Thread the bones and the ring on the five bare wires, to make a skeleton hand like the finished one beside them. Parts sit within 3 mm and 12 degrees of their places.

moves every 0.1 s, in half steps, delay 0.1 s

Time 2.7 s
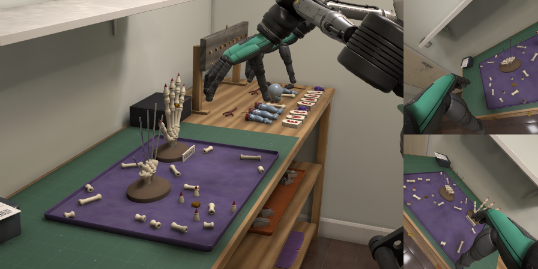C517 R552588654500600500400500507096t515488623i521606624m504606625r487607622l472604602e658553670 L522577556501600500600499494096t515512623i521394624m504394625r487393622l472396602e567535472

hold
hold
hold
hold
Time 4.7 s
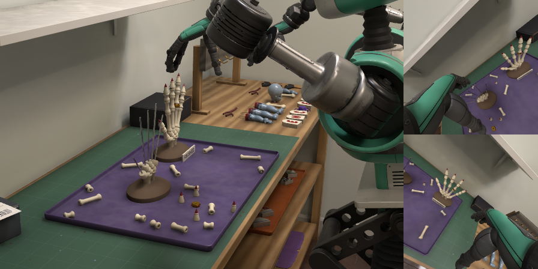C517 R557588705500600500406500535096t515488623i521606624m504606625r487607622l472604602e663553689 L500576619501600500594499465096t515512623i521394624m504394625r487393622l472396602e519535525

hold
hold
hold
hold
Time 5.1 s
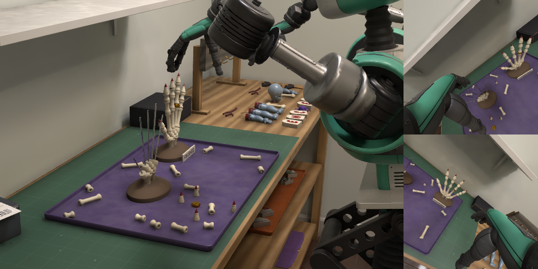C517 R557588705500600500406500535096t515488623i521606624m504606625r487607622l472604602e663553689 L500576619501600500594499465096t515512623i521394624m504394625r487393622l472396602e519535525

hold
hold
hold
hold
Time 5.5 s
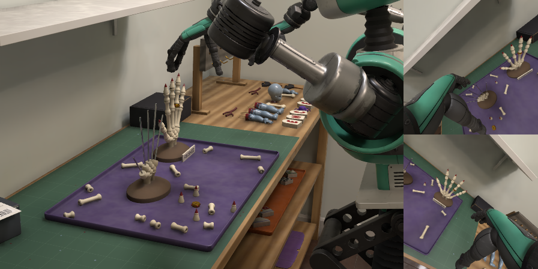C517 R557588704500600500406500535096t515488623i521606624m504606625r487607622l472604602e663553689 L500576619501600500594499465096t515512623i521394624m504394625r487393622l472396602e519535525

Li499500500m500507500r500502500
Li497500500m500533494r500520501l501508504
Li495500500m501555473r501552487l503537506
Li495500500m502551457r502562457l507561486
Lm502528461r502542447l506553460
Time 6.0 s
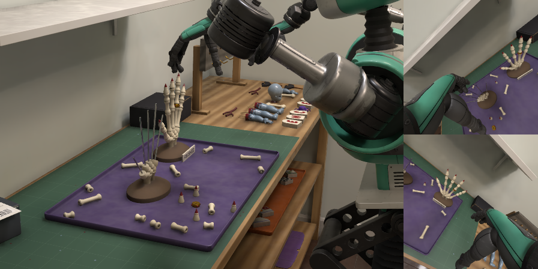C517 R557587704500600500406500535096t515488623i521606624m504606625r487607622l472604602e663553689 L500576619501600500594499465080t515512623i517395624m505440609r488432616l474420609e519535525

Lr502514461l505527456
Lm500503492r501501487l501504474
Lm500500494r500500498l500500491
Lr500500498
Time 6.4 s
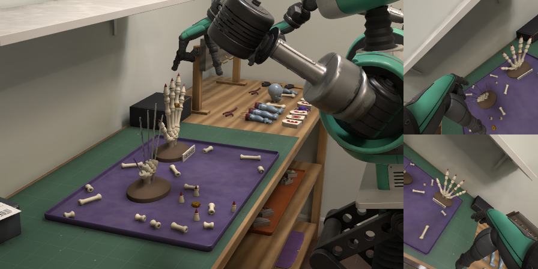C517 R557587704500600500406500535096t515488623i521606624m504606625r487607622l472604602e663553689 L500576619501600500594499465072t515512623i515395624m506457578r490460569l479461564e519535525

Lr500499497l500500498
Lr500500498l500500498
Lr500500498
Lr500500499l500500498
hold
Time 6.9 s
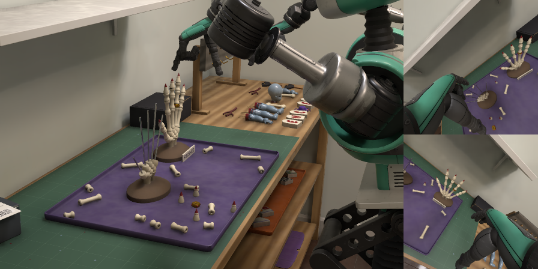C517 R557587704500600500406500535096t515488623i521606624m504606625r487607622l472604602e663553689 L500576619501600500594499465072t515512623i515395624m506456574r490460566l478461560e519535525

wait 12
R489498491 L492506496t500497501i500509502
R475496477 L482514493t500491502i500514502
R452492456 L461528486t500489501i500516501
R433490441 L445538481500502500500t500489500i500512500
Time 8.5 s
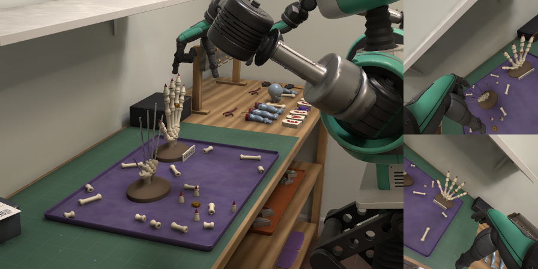C517 R552587700500600500406500535096t515488623i521606624m504606625r487607622l472604602e658555693 L496579617501600500594499465057t515504625i515408626m506456574r490460566l478461560e518537523

R427488436 L433544475500510500500t500490500i500511500
R431490441 L424546472500516500500t500489500i500512500
R443490453e372608539 L422550466500522502500t500488500i500512500
R458492462e401568517 L420558458498530504500t500489500i500512500
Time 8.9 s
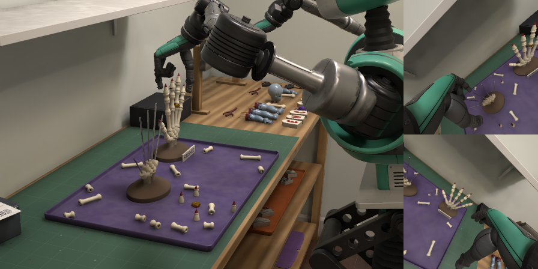C517 R538585688500600500406500535096t515488623i521606624m504606625r487607622l472604602e633574704 L482589612501600499590499456037t515491625i515423626m506456574r490460566l478461560e515545516

R475492475 L422566456498534504500t500490500e495544450
R491498486 L422572458498534504500t500491500i500506500
L422578468500532504500t500491500i500504500
L419580476500528502500t500500499
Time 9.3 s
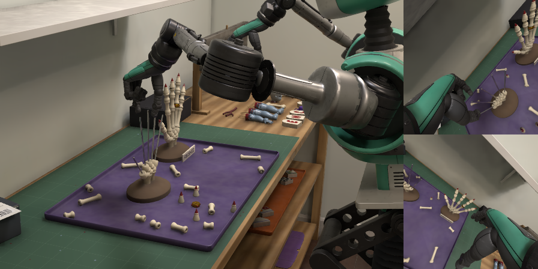C517 R535584685500600500406500535096t515488623i521606624m504606625r487607622l472604602e626578705 L465604603498600498577500436020t515479625i515432626m506456574r490460566l478461560e514555509

L417580482500524500500t500495499i500509498m500500499r500500499l500499499
L415578486500522500500t500496500i500501500m500501500r500501500
L415578484502516500500t500496500r500500501l501500500e487544529
R500498500 L415576482502508498500t500497501m500500501r500500501e488542539
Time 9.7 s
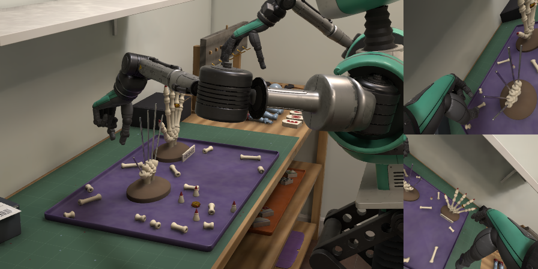C517 R535584685500600500406500535096t515488623i521606624m504606625r487607622l472604602e626578705 L448620599499600498566500425014t515475624i515435625m506457574r490460566l478461559e511565512

L419580482502500498500t500498500e488548547
L427586484502498498500e493554550
L447588487502498498500e496552546
L474584493e500546532
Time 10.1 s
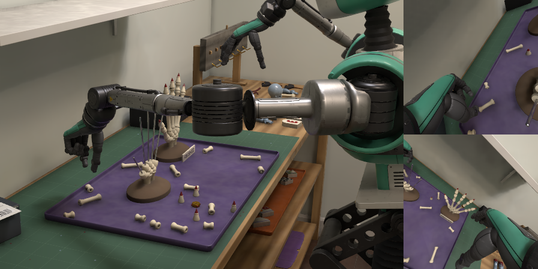C517 R535584685500600500406500535096t515488623i521606624m504606625r487607622l472604602e626578705 L433638595501600499566499425013t516473624i515434626m506456575r490460566l479461560e510576522

L494568500
L500546502
L500524502
hold
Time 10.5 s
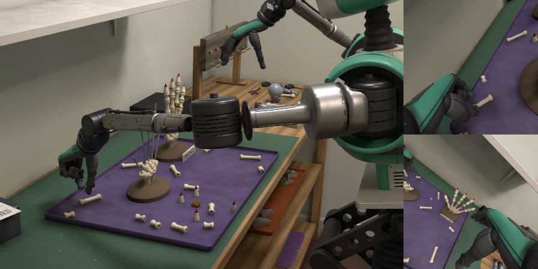C517 R535584685500600500406500535096t515488623i521606624m504606625r487607622l472604602e626578705 L432649595501600499566499425013t516473624i515434626m506456575r490460566l479461560e510581525

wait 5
L500498500
hold
hold
hold
L502502498
L504512494
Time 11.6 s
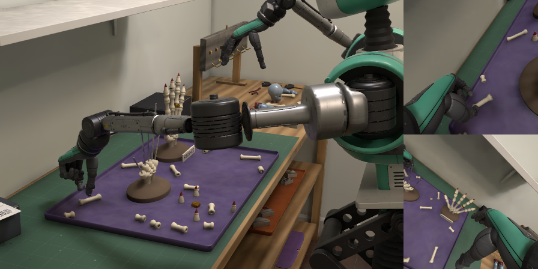C517 R535584685500600500406500535096t515488623i521606624m504606625r487607622l472604602e626578705 L432649595501600499566499425013t516473624i515434626m506456575r490460566l479461560e510582525

L504520492
L504524494
L502522498
L500520500
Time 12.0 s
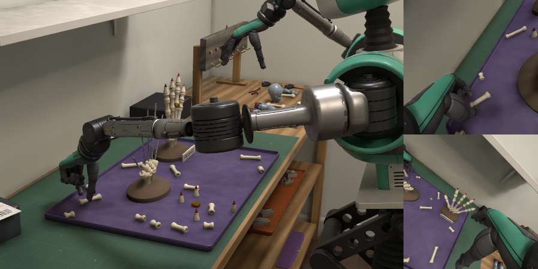C517 R535584685500600500406500535096t515488623i521606624m504606625r487607622l472604602e626578705 L433652594501600499566499425013t516473624i515434626m506456575r490460566l479461560e510583524

L500514502
hold
L500504500
hold
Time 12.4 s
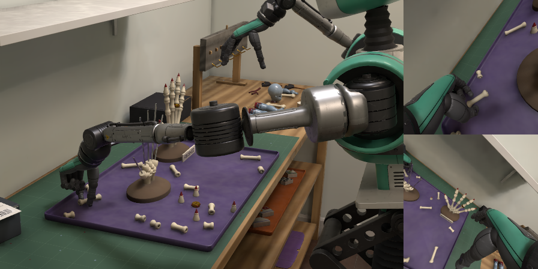C517 R535584685500600500406500535096t515488623i521606624m504606625r487607622l472604602e626578705 L433655594501600500566499425013t516473624i516434626m506456575r490460566l479461560e511585525

Li499499500
hold
hold
L500504498
Li499498500
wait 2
Lt499496500i500504500
hold
Lt500496500
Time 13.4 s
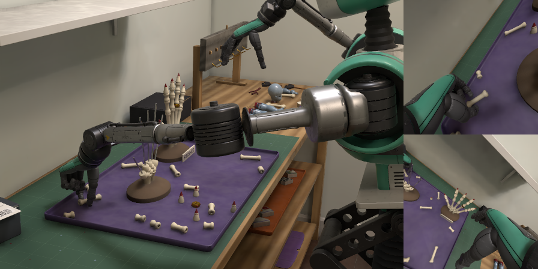C517 R535584685500600500406500535096t515488623i521606624m504606625r487607622l472604602e626578705 L433655594500600500566500425011t515471624i515435625m506456575r490460566l479461560e511585525

Lt500496500i501505500
Lt500496500i501505500
Lt500496500i501506500
Lt500496500i501506500
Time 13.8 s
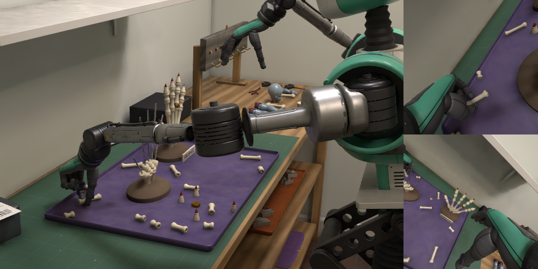C517 R535584685500600500406500535096t515488623i521606624m504606625r487607622l472604602e626578705 L433655594500600500566500425003t515466624i516439626m506456575r490460566l479461560e511585525

Lt500496500i500506500
Lt500500499i500503499
Lt501496498i501507497m500500499r500500499l500500499
L502504496t501492497i502510496m500500497r500500497l500500497
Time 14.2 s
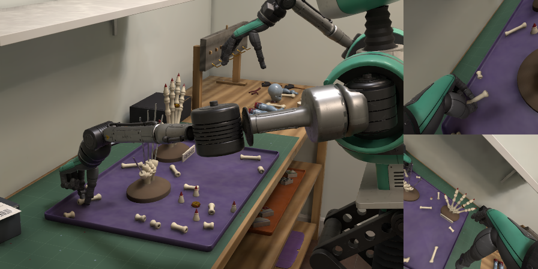C517 R535584685500600500406500535096t515488623i521606624m504606625r487607622l472604602e626578705 L433655595500600500566500425001t515465624i516442626m506456574r490460566l479461560e511585525

hold
Lt501491498i501507498m500500497r500500497l501500497
Lm500500497r500500497l501499497
Lm500500497r500500497
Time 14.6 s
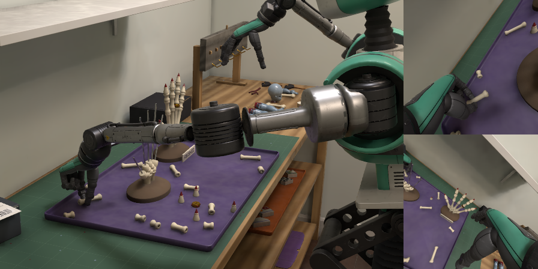C517 R535584685500600500406500535096t515488623i521606624m504606625r487607622l472604602e626578705 L433655594501600500566499425000t515465624i516444625m506456571r490460562l479461556e511585525

Lm500500497r500500497l500500498
Lm500500497r500500497l500500498
L500498500
L500488500m500500497r500499497l500499498
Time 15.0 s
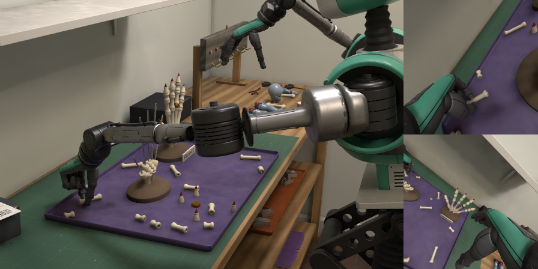C517 R535584685500600500406500535096t515488623i521606624m504606625r487607622l472604602e626578705 L433655594501600499566499425000t515464624i516443625m506456567r491460559l479460553e511585525

L500470500
L500444500m500500497
L500420500498502502500r499499499l500499499
L502402500492506504500
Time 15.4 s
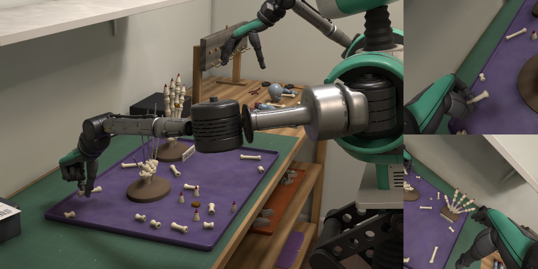C517 R535584685500600500406500535096t515488623i521606624m504606625r487607622l472604602e626578705 L433646594500600499566499425000t515464624i516443625m506456564r490459557l479459552e510580522

L504392502486514509500m500499498r499499499e498442492
L506392504481522513500e500440498
L510398501479526519500e500444496
L514406501479528521500r500498499
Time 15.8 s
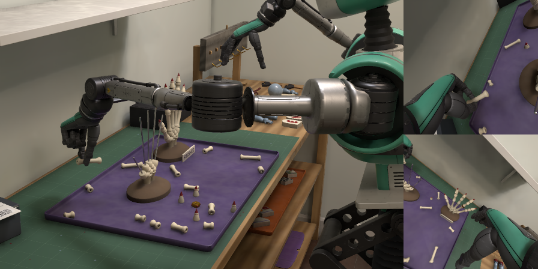C517 R535584685500600500406500535096t515488623i521606624m504606625r487607622l472604602e626578705 L434624594490599488556496417000t515464624i516443625m507455562r490458556l478458551e510569521

L518410501483528525500
L522414505487528527500
L529416511489526529500
L537418520492526530500e511460473
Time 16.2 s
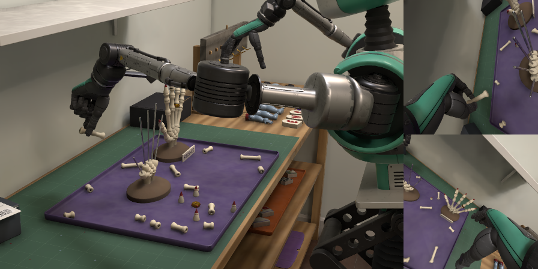C517 R535584685500600500406500535096t515488623i521606624m504606625r487607622l472604602e626578705 L437606595469593482539496408000t515464624i516443625m507455562r490457556l478458551e511561516

L550430537494524532500
L561446559494522532500
L568462577494522532500
L567472591496522534500
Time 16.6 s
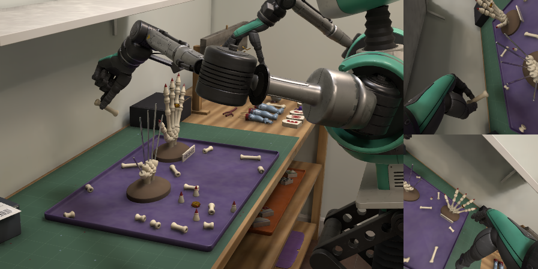C517 R535584685500600500406500535096t515488623i521606624m504606625r487607622l472604602e626578705 L448593606445582485524498403000t515464624i516443625m507455562r490457556l478458551e513555514

L569482595496522534500e500476538
L573486590494522532500
L582490580492522532500
L592496569492522532500
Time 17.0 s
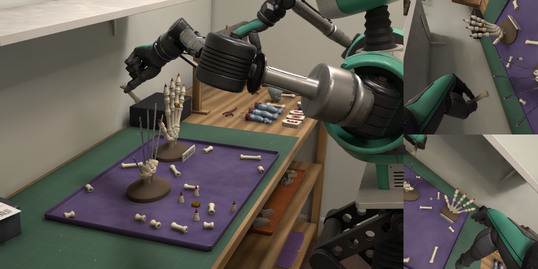C517 R535584685500600500406500535096t515488623i521606624m504606625r487607622l472604602e626578705 L462590625426566492509498400000t515464624i516443625m507455562r490457556l478458551e513551523

L597502561492522534500
L599508557492524534500
L585524550492524532500e500496542
L558546539490524531500
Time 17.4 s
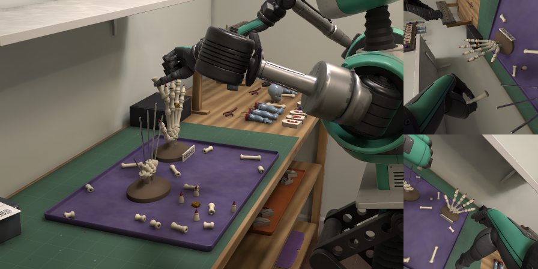C517 R535584685500600500406500535096t515488623i521606624m504606625r487607622l472604602e626578705 L480591638412547502494492401000t515464624i516443625m507455562r490457556l478458551e513550531

L527554523488522531500
L498548506488522531500
L488532499488524533500
L490516495488524533500
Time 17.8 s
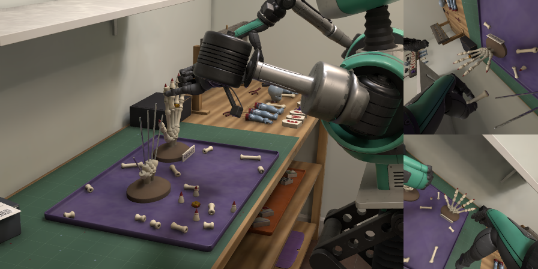C517 R535584685500600500406500535096t515488623i521606624m504606625r487607622l472604602e626578705 L482600641405527514481480404000t515464624i516443625m507455562r490457556l478458551e512553532

L498506496488524531500
L498502496488522531500
L498504496487520529500
L498504498489516523500
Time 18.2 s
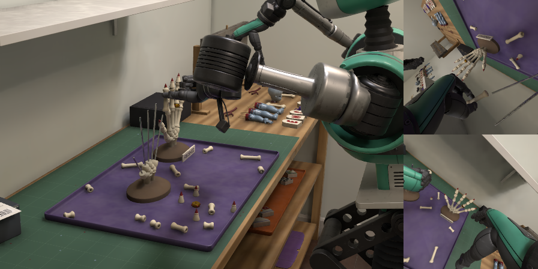C517 R535584685500600500406500535096t515488623i521606624m504606625r487607622l472604602e626578705 L482600641404508528471467410000t515464624i516443625m507455562r490457556l478458551e512554529

L500502498493514516500
L500500498495508512500
hold
L500498500500502502500
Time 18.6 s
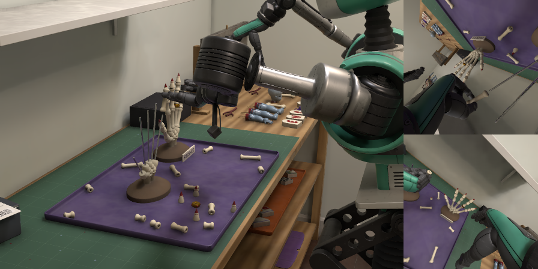C517 R535584685500600500406500535096t515488623i521606624m504606625r487607622l472604602e626578705 L482600641406500534469460414000t515464624i516443625m507455562r490457556l478458551e512554528

hold
L500500500500500500500
hold
hold
